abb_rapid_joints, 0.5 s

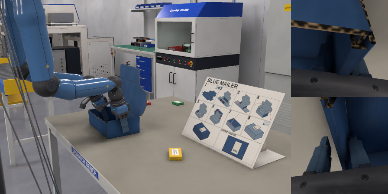R joints -14 -1 89 -2 -77 15, 460 -130 840, 20 2 -98, 2 100 2, 33. L joints -18 -3 85 -12 -63 21, 473 126 820, 37 7 -93, 0 100 7, 25. Torso joints 804. Base. Camera -146 -1398 1342, 48 84 -24, 87 -50 -1
T_ROB_R: MoveAbsJ [-13.5,-0.7,88.7,-1.7,-76.5,15.0], vmax, fine, tool0;
T_ROB_R: g_MoveTo 33.2;
T_ROB_L: MoveAbsJ [-18.5,-2.5,84.9,-11.7,-63.4,21.0], vmax, fine, tool0;
T_ROB_L: g_MoveTo 25.1;
Set_torso [804.1];
Set_base [0.0,0.0,0.0];

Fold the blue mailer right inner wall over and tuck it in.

T_ROB_R: MoveAbsJ [-17.6,-3.7,87.4,-12.4,-64.7,21.2], vmax, fine, tool0;
T_ROB_R: g_MoveTo 23.8;
T_ROB_L: MoveAbsJ [-18.1,-2.0,81.5,-12.5,-60.7,21.5], vmax, fine, tool0;
T_ROB_L: g_MoveTo 24.4;
Set_torso [802.8];
Set_base [0.0,-0.2,0.0];
